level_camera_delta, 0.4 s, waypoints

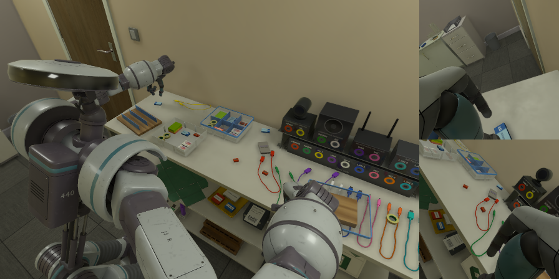R 239 779 510, 1 100 0, 10 0 100, 19, tips 21 31 153, 23 86 155, 9 55 93. L -395 858 1499, 1 100 1, 96 -1 -27, 18, tips 21 -31 153, 23 -85 155, 9 -55 93. Base. Camera 943, -3 65 76, 100 5 0

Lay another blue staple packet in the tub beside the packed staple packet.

R499500500500500500499t500500500i499500500m500500500 L498556503500496502501t500500500i500500500m500500500 B500500500
